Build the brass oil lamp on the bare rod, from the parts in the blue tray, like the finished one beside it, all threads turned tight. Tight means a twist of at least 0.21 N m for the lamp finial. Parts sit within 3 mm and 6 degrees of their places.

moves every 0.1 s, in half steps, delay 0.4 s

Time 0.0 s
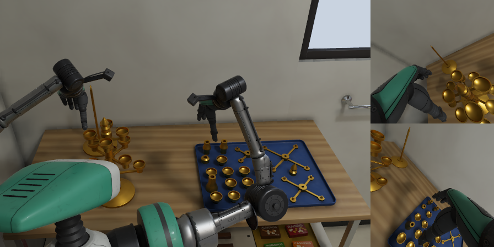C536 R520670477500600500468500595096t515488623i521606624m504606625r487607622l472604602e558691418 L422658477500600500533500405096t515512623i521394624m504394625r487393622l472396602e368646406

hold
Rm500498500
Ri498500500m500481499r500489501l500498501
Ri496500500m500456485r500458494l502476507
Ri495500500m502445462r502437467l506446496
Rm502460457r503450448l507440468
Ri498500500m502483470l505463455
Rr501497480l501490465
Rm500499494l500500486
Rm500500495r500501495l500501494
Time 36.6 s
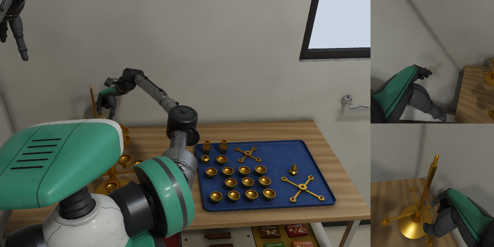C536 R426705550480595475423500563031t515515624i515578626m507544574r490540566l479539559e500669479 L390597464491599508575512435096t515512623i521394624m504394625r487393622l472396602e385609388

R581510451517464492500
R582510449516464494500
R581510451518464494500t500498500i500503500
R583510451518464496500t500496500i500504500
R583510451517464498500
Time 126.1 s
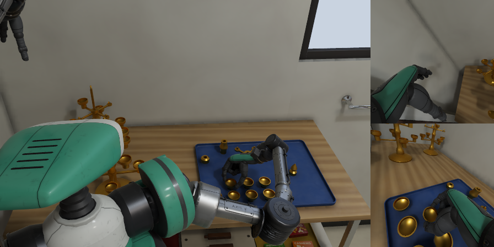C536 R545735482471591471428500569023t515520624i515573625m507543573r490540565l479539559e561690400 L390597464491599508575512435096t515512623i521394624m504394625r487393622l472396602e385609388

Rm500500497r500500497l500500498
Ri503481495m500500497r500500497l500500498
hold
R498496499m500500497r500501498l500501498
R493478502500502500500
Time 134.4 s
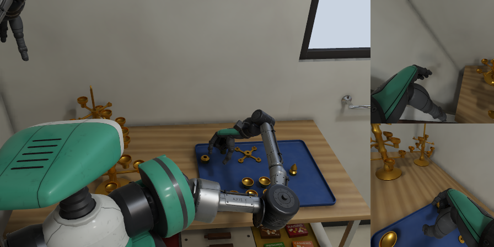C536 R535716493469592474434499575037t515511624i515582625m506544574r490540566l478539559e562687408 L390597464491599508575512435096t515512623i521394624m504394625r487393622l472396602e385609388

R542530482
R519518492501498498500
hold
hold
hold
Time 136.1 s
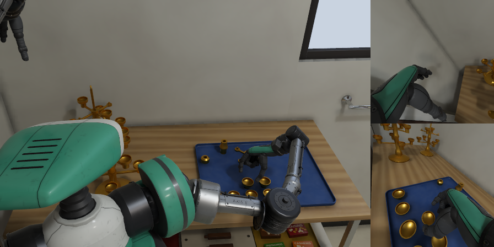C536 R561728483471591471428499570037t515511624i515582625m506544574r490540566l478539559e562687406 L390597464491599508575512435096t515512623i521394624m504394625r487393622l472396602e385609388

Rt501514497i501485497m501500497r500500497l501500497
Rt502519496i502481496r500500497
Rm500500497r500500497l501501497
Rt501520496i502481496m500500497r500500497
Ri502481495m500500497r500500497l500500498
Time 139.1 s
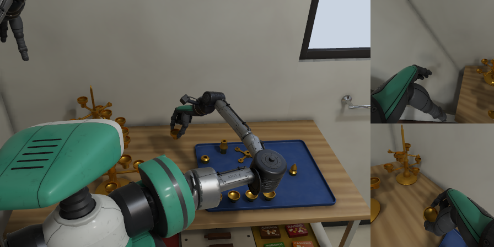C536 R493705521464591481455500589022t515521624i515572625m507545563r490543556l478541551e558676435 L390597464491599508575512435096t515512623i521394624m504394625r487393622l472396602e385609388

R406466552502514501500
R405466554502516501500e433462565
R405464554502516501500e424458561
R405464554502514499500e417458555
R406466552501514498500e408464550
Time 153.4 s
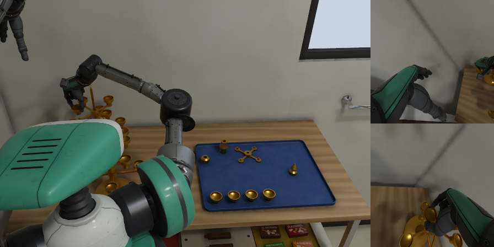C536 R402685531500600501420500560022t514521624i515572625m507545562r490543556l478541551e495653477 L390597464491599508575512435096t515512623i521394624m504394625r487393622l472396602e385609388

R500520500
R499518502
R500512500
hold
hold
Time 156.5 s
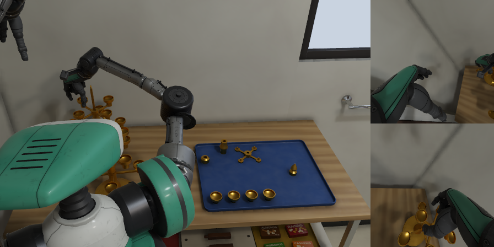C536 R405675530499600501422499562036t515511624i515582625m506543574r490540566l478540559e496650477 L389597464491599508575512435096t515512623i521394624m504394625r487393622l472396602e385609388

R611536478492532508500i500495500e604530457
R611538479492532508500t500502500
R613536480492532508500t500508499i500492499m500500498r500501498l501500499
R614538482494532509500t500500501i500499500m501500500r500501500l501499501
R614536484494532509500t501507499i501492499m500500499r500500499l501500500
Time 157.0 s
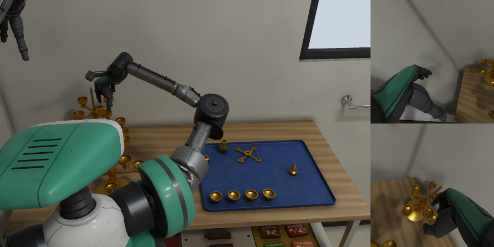C536 R433679525492600496442498581031t515515624i515578625m506543574r490540566l478540559e521653471 L390597464491599508575512435096t515512623i521394624m504394625r487393622l472396602e385610388

R613536488496532509500t500498501i500503501m500500501r500500501l500500501
R613536495496532509500t500498500
R614536499496532509500
R612534505497532510500
R611536509497532510500e534538426
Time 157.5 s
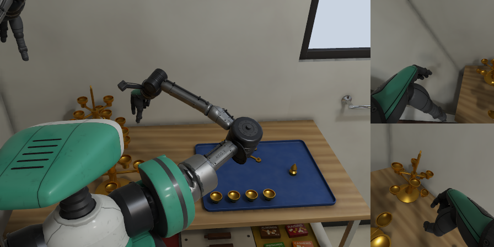C536 R461688520481598494468499595022t515520624i516571625m506543573r490540566l479539559e545664456 L390597464491599508575512435096t515512623i521394624m504394625r487393622l472396602e385610388

R612536513499532510500e526536432
R611534517499532510500e521532437
R612534521499532510500e517522442
R610536523501532511500e511520451
R610536523502532509500e509516457
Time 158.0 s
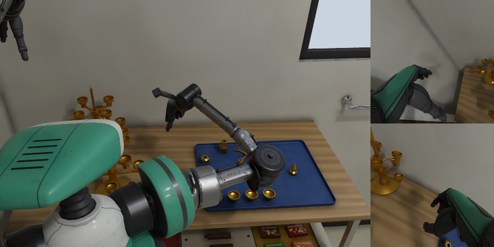C536 R488697520472596498493500600028t515517624i515576626m506543574r490541566l479539560e558674436 L390597464491599508575512435096t515512623i521394624m504394625r487393622l472396602e385610388

R610534523502532509500e506514462
R610536523502532509500e504514470
R606534522504532509500e502512478
R600538520504530507500e501510480
R575536515505522505500e500512485
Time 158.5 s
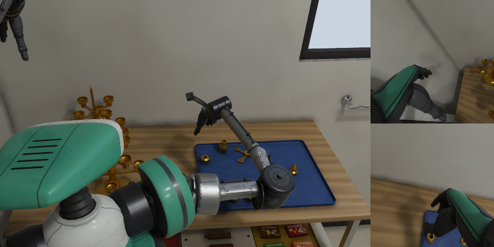C536 R519707526463592509525500597028t515517624i515576626m506543574r490541566l479539560e562681421 L390597464491599508575512435096t515512623i521394624m504394625r487393622l472396602e385610388

R547530510503514503500
R522520504
hold
hold
hold
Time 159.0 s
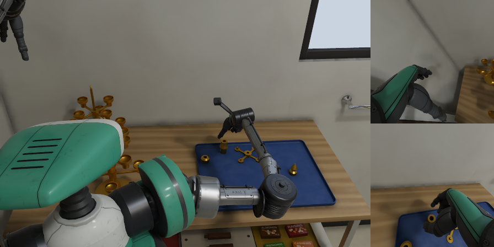C536 R543717531460589521547500588028t515517624i515576626m506543574r490541566l479539560e562684416 L390597464491599508575512435096t515512623i521394624m504394625r487393622l472396602e385609388

R498512499500502500500
R496526499
R497536497
R498536499t500503500i500497500
R500532500t500509500i500491500
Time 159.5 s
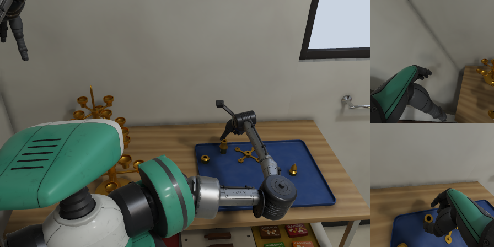C536 R544719532460589522549500587028t515517624i515576626m506543574r490541566l479539560e562684415 L390597464491599508575512435096t515512623i521394624m504394625r487393622l472396602e385610388

R500528500t500512500i500487500
R501516498t500511500i500488500
R501506498t500504500i500493500
Rt500499500i500497499
Rt500506498i501490497m500500499r500500499l500500499
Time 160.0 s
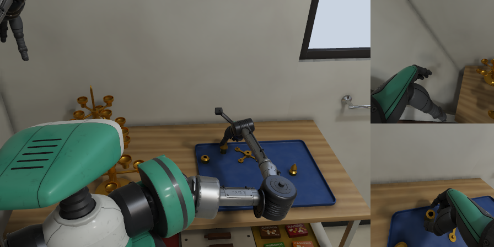C536 R544727532460589522549500587023t515520624i515573626m506543574r490541566l479539560e562684415 L390597464491599508575512435096t515512623i521394624m504394625r487393622l472396602e385610388

Rt501515495i502483494m500500497r500500497l500500497
Rt502521494i503480493l501500497
Rm500500497r500500497
Rt502520494m500500497r500500497l501501498
Rm500500497l500500498
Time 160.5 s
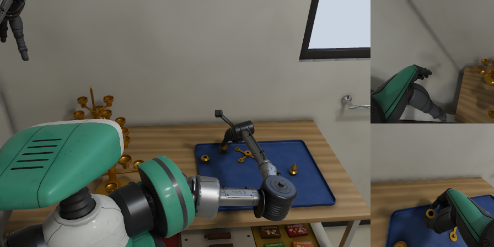C536 R544729532460589522549500587010t515528624i515563626m506543573r490541566l479539559e562684415 L390597464491599508575512435096t515512623i521394624m504394625r487393622l472396602e385610388

Ri504480493m500500497r500500497l500500498
R500498500m500500497r500500497l500500498
R500494500
R499486502m500500497r500501497l500501498
R496472501e499502502
R489458501e499502504
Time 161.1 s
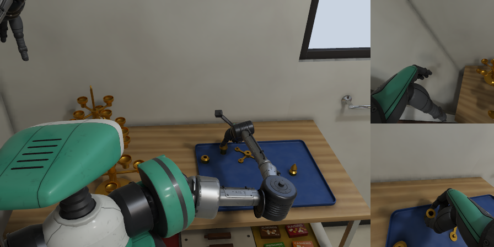C536 R544729532460589522549500587009t515529624i516562625m506544568r490540561l479540555e562684415 L390597464491599508575512435096t515512623i521394624m504394625r487393622l472396602e385610388

R460446502m500501498r500501499l500501499e499496510
R424436507e498492522
R403438508
R398440510t504520494r499501499
R399442509
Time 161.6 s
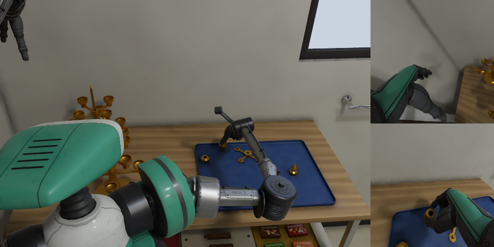C536 R544726532460589522549500587009t515529624i518562626m507544564r490541557l479541552e562685415 L390597464491599508575512435096t515512623i521394624m504394625r487393622l472396602e385610388

R399442509
R399440509
R399440509
R399440509
R399442509
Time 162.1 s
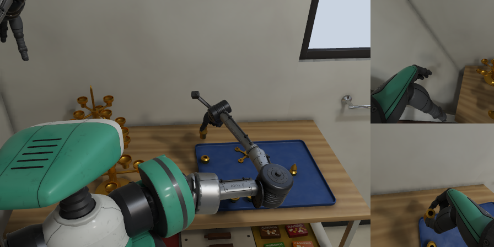C536 R520709534461589522549500587010t515529624i518562626m507545563r490542556l478542551e561680424 L390597464491599508575512435096t515512623i521394624m504394625r487393622l472396602e385610388

R399440509
R399440509t504520493
R399440509
R399442509
R399442509e435452559
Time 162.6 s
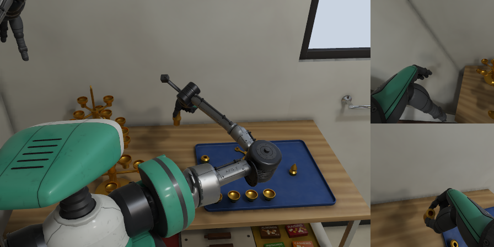C536 R497696537461589522549500587010t515529624i518562626m507545563r490542556l478542551e555672441 L390597464491599508575512435096t515512623i521394624m504394625r487393622l472396602e385609388

R399440509e432448553
R399438509e428446547
R401442507
R399440509
R399442509
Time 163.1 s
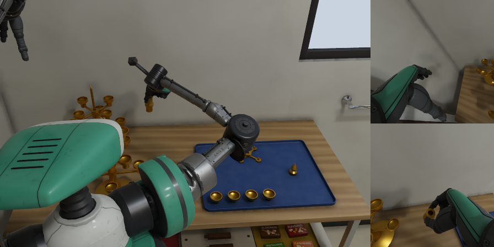C536 R468680540461589522549501587009t517529624i518562626m507545563r490542556l478542551e541662459 L390597464491599508575512435096t515512623i521394624m504394625r487393622l472396602e385609388

R399440509
R401440507e403456516
R401442507502498501500e400458509
R409448507e404464502
R431468505
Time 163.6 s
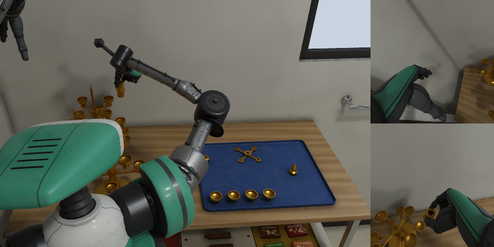C536 R444666542461589522549500587009t517529624i518562626m507545563r490542556l478542551e519649470 L390597464491599508575512435096t515512623i521394624m504394625r487393622l472396602e385610388

R456494503
R481502503
R496500501501500502500
R502498499
hold
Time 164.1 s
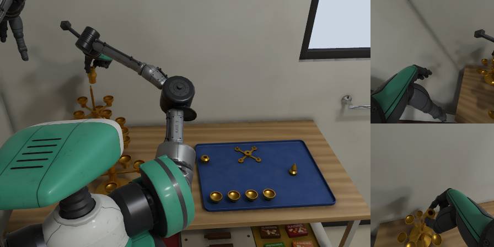C536 R418652544461589521548500587009t517529624i518562626m507545563r490542556l478542551e494639473 L389597464491599508575512435096t515512623i521394624m504394625r487393622l472396602e385609388

hold
hold
R502510499501500496500
R505520497500500492500t503519494i501480492
R505528497
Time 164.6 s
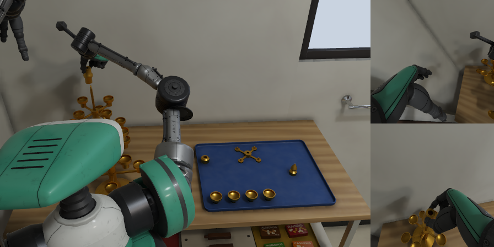C536 R415652545460589522549500587009t517529624i518562626m507545563r490542556l478542551e492640473 L390597464491599508575512435096t515512623i521394624m504394625r487393622l472396602e385609388

R501526498
R501528498
R501528498
R501538498
R501548498e511514505
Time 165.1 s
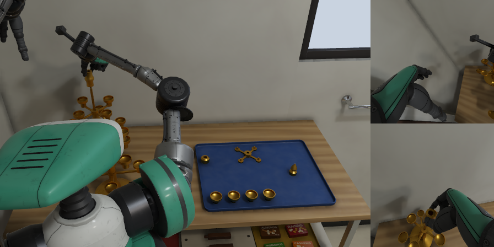C536 R416656545463590522549498587010t518529624i515562626m507545563r490542556l478542551e493641473 L390597464491599508575512435096t515512623i521394624m504394625r487393622l472396602e385609388

R500566500t499520494i503481493e513516505
R500576500
R499566498
R501550498
R501532498
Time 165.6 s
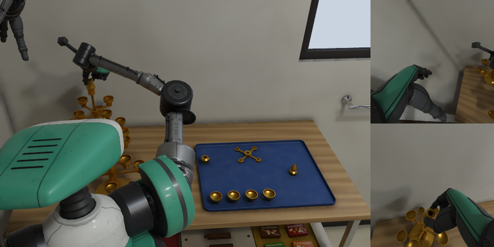C536 R416666545463590522549498587010t519529624i515562625m507545563r490542556l478542551e495645475 L390597464491599508575512435096t515512623i521394624m504394625r487393622l472396602e385610388

R501526498t500515495i502485495
R501512498t500505499i501495499
Rt500499500i500501500
Rt500499500i500501500
Rt500498500i500501500
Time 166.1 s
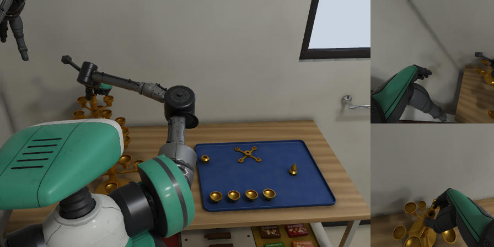C536 R416682545463590522549498587010t517529624i515562625m507545563r490542556l478542551e498650476 L390597464491599508575512435096t515512623i521394624m504394625r487393622l472396602e385609388

Rt500498500i500502500
Rt500495500i500506500m500500502r500499501l500499501
Rt499490500i500512499r500497503l500498504
Rt498492500m500498507r500498506l500499503
Ri500506500m500498508l501498503
Rt499499500m500499507l501498503
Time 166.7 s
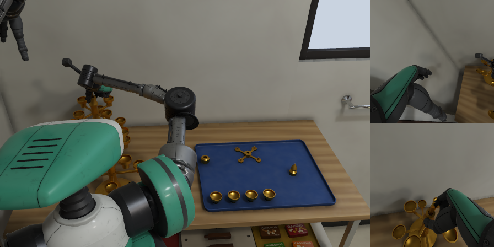C536 R416684545463590522549498587014t517526624i515565626m507545563r490542556l478542551e498651477 L390597464491599508575512435096t515512623i521394624m504394625r487393622l472396602e385609388

Rm500501504r500500502l501499503
Rm500501502r500500502
Rr500500502l501500502
Rm500500501r500500502
R500500500r500500502l500500501
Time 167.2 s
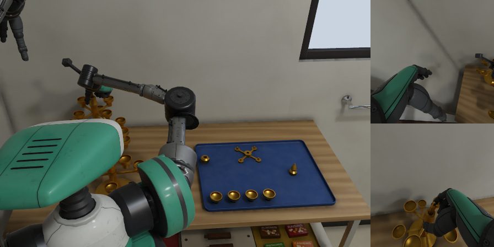C536 R416684545463590522549498587028t516517624i515577625m507543572r490540562l478539556e498651477 L390597464491599508575512435096t515512623i521394624m504394625r487393622l472396602e385609388

Rl500501501
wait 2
R519490491
R540480480
R570472469500504500500
R591474462500506500500e587496477
R604488465500510500500
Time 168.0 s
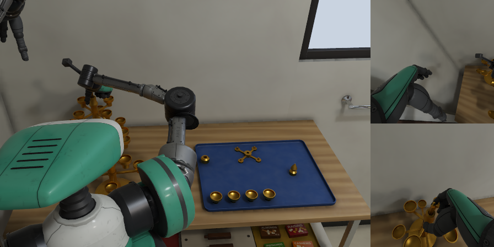C536 R416684545463590522549498587028t515517624i515576626m507543574r490540566l479539560e498651477 L390597464491599508575512435096t515512623i521394624m504394625r487393622l472396602e385609388

R610508475500514500500
R609524485498520499500
R608534489498522499500
R610540492498522499500
R610542492500524500500
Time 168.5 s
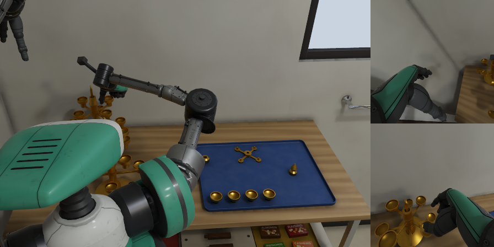C536 R434679537464590524552498585028t515517624i515576626m507543574r490540566l479539560e516651472 L390597464491599508575512435096t515512623i521394624m504394625r487393622l472396602e385610388

R608540491500524500500
R608538491500524500500t500498500i500502500
R608538491500524500500
R608538491500522500500
R605538492500522500500
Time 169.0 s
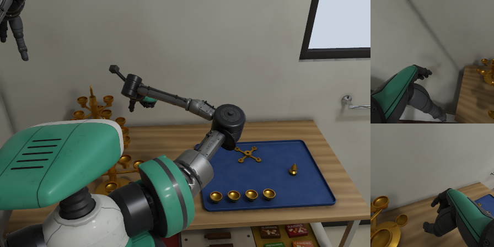C536 R462688534469590530567498574028t515517624i515576626m507543574r490540566l479539560e535660464 L390597464491599508575512435096t515512623i521394624m504394625r487393622l472396602e385610388

R607538493500524500500
R605538492500524500500
R608538491500524500500e532532440
R608538491500522500500e527532443
R607538493500522500500e522528448
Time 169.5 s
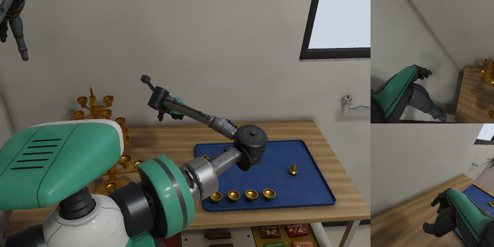C536 R490698532475590537581499559030t515515624i515578626m507543574r490540566l479539560e550669450 L390597464491599508575512435096t515512623i521394624m504394625r487393622l472396602e385610388

R605538492500524500500e519518451
R606540491500524500500e517518453
R607538493500524500500e514518454
R607538493500524500500
R607536493502524501500
